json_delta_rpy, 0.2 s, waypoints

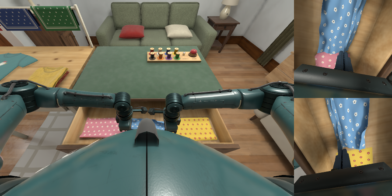R 307 -103 706, -14 0 -99, 99 -1 -14, 2. L 319 95 702, -12 0 -99, -99 1 12, 2. Base. Head 0 52. Camera 104 0 1240, 62 0 -79, 0 -100 0

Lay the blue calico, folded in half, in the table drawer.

{"right": {"position": {"x": 6.4, "y": 0.1, "z": -4.1}, "rotation": {"roll": 0.0, "pitch": 1.0, "yaw": 0.0}, "grip": 0.00}, "left": {"position": {"x": 6.7, "y": 0.0, "z": -2.7}, "rotation": {"roll": 0.0, "pitch": 1.0, "yaw": 0.0}, "grip": 0.00}, "base": {"forward": -0.1, "left": -0.1, "turn_left": 0.0}}
